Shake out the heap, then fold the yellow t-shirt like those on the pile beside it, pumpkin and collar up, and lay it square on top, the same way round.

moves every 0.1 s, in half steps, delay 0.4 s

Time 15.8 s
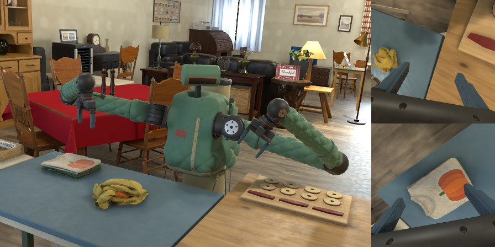C515 R383634729500600500569500428110e332619837 L572629650449586506578549462085e687655698

L464488493498506511500e475514469
L463488494499508509500e470516463
L460490495499508509500e468518462
L456486494499508509500e462514456
L456488494500506507500e461512457
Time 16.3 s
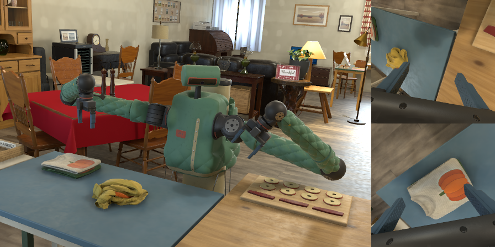C515 R383634729500600500569500428110e332619837 L564627647442581509571556458085e683657692

L451492494501506506500e459512453
L447496496503506507500e457510457
L440502496504506505500e455510453
L433504496505506503500e446508447
L432516491507506500500e443508445
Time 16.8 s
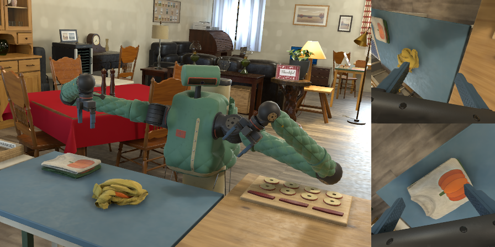C515 R383634729500600500569500428110e332619837 L553625645437577513564561453085e674660682

L503504495500500500500 B500500500
L504502498
hold
R504496501 L504500501502500501500
hold
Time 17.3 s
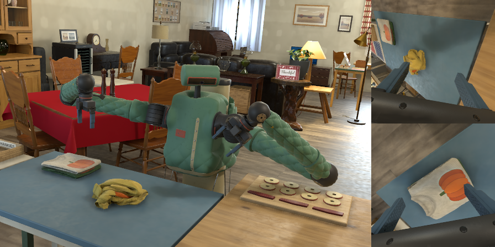C515 R382634730500600500569500428110e332619837 L544625645436575516562563453085e670660677

L504500501500500500500e494500494
Le499490497
Le504480501
Le508480503
hold
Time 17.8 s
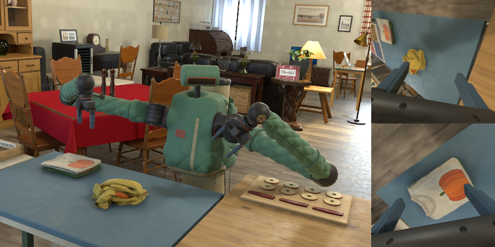C515 R382634729500600500569500428110e332619837 L543626644437575517562563453085e670660678

hold
hold
hold
hold
Le502486501
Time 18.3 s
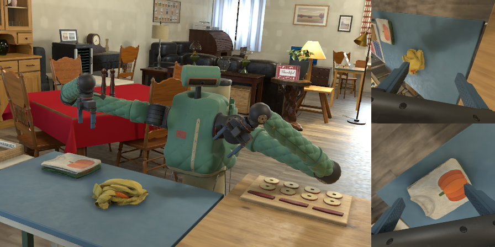C515 R383634729500600500569500428110e332620837 L544626644437576516562562453085e673656679

Le510472507
Le513468509
L501498503e510472507
Le508474506
Le509470508
